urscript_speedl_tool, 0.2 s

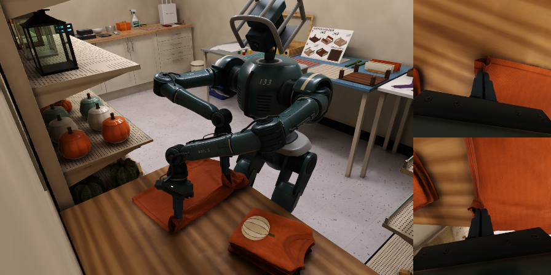R 36 651 896, 3 97 -22, -70 18 69, 2. L -136 695 721, -6 95 -30, -69 18 70, 2. Base. Camera 1551, -3 49 87, 100 6 0

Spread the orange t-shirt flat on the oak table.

speedl(in_tool([-0.001, 0.105, -0.011, 0.31, 0.01, 0.04]), a=5) # right
rq_move(255) # right
speedl(in_tool([0.002, 0.053, -0.008, 0.30, 0.00, 0.07]), a=5) # left
rq_move(255) # left
set_base([0.000, 0.000, 0.00])
